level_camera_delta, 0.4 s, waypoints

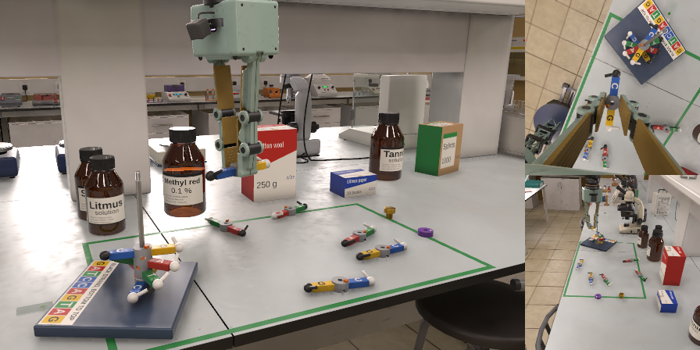R -37 163 758, 3 100 0, -66 2 75, 29. Base. Camera 1296, 0 24 97, 100 -1 0

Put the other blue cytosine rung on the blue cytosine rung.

R345472459499478503471 B500500500
